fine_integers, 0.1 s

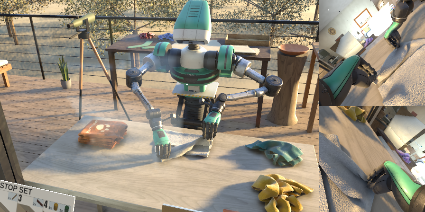R 662 0 820, 8 6 -100, 76 64 10, 2, tips 15 35 125, 22 53 126, 4 50 125, -13 47 122, -27 49 109. L 529 177 882, 35 -7 -93, -92 18 -36, 0, tips 14 -39 124, 22 -51 126, 3 -48 126, -12 -47 122, -27 -49 109. Base. Camera 1860 401 1733, -84 -30 -45, -32 95 -4
66170,21,81975,13112,28005,1309,167,1497,3474,12501,2182,5262,12599,379,5022,12509,-1271,4707,12177,-2739,4913,10908,52937,17671,88161,-18344,22255,-4122,0,1430,-3881,12386,2214,-5144,12601,254,-4838,12564,-1206,-4671,12187,-2726,-4876,10889,0,0,0

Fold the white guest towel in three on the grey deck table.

66075,-82,81433,13136,28063,1185,0,2097,7774,10201,1896,2951,11435,472,4074,11931,-1271,4698,12176,-2725,4860,10901,53003,17664,88118,-18347,22262,-4115,0,2058,-7669,10290,1792,-2608,11261,552,-3606,11839,-1206,-4667,12188,-2733,-4870,10888,3,-2,-1
